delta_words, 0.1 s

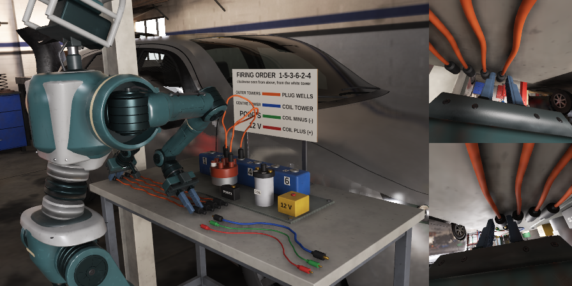R -87 493 1276, 49 70 -52, 73 0 68, 27. L -442 492 1673, -48 69 54, -76 -1 -65, 23. Base. Camera 1330, -1 22 98, 100 5 0

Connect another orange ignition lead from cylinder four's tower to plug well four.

R right 1 down 4 tipaway 0 L down 5 tipaway 0 B500500500
